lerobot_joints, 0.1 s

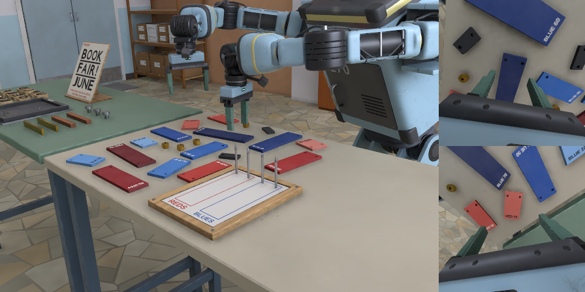R joints 130 49 -104 92 -81 88 -39, 539 -302 129, -1 -1 -100, 99 -16 -1, 110. L joints 115 -1 -96 78 91 -84 18, 475 -81 52, 0 0 -100, 88 47 0, 68. Torso joints 422. Base. Camera 1081 1047 434, -41 -85 -33, -89 45 -5
{"right_j1.pos": 129.5, "right_j2.pos": 48.9, "right_j3.pos": -103.9, "right_j4.pos": 92.3, "right_j5.pos": -80.5, "right_j6.pos": 87.7, "right_j7.pos": -38.8, "right_grip.pos": 100, "left_j1.pos": 114.9, "left_j2.pos": -1.4, "left_j3.pos": -96.3, "left_j4.pos": 78.4, "left_j5.pos": 91.2, "left_j6.pos": -83.8, "left_j7.pos": 17.7, "left_grip.pos": 62, "t1.pos": 422.3, "forward.pos": 0.0, "left.pos": 0.0, "turn_left.pos": 0.0}

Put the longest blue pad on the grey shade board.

{"right_j1.pos": 129.5, "right_j2.pos": 48.9, "right_j3.pos": -103.9, "right_j4.pos": 92.2, "right_j5.pos": -80.5, "right_j6.pos": 87.7, "right_j7.pos": -38.8, "right_grip.pos": 100, "left_j1.pos": 113.4, "left_j2.pos": -1.4, "left_j3.pos": -96.9, "left_j4.pos": 78.0, "left_j5.pos": 90.2, "left_j6.pos": -82.8, "left_j7.pos": 17.4, "left_grip.pos": 62, "t1.pos": 422.3, "forward.pos": 0.0, "left.pos": 0.0, "turn_left.pos": 0.0}
